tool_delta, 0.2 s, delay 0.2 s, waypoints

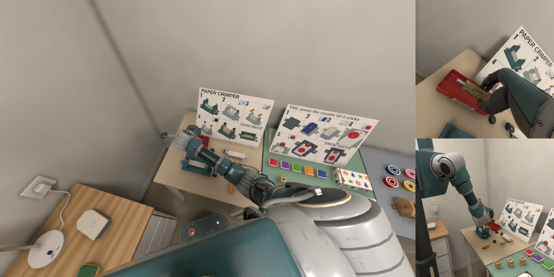R -90 672 434, 4 99 12, 19 -12 97, 22, tips 15 28 124, 23 64 125, 6 64 125, -10 42 56, -22 42 51. Base. Head -17 57. Camera 779, 0 84 54, 100 0 0

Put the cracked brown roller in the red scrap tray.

R513521541510502499486t502519494i499491497m500490496r500499501l501499501 B500500500
